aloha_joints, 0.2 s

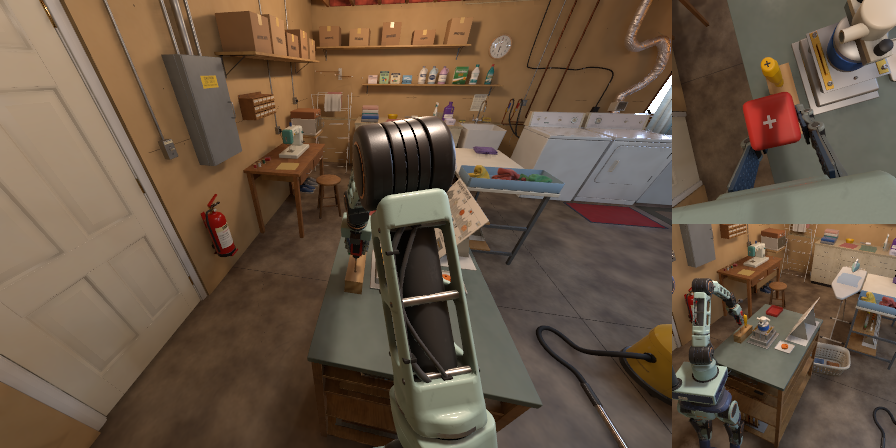R joints -10 30 -12 101 -1 27 20, 631 -27 195, 38 -11 -92, -32 -95 -1, 41. Torso joints 446. Base. Camera 8 125 741, 82 -10 -56, -12 -99 0
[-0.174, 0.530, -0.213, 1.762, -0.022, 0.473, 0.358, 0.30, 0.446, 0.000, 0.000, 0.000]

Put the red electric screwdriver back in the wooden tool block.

[-0.172, 0.567, -0.210, 1.781, -0.018, 0.418, 0.361, 0.23, 0.446, 0.000, 0.000, 0.000]
